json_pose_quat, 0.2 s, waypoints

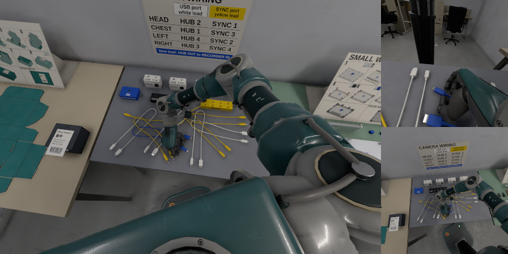R 340 -52 -3, -31 -35 -88, -72 69 -2, 9, tips 18 30 106, 18 64 108, 6 44 74, -10 40 66, -22 40 59. Base. Head -18 65. Camera 111 -21 741, 39 -13 -91, -31 -95 0
{"arm": {"position": [0.340, -0.052, -0.003], "rotation": [0.217, 0.379, -0.894, 0.103], "gripper": 0.009, "thumb": [0.018, 0.030, 0.106], "index": [0.018, 0.064, 0.108], "middle": [0.006, 0.044, 0.074], "ring": [-0.010, 0.040, 0.066], "little": [-0.022, 0.040, 0.059]}, "base": [0.000, 0.000, 0.000], "head": [-0.316, 1.142]}

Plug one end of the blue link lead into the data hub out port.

{"arm": {"position": [0.340, -0.052, -0.005], "rotation": [0.219, 0.382, -0.893, 0.092], "middle": [0.006, 0.044, 0.075], "little": [-0.021, 0.039, 0.058]}}
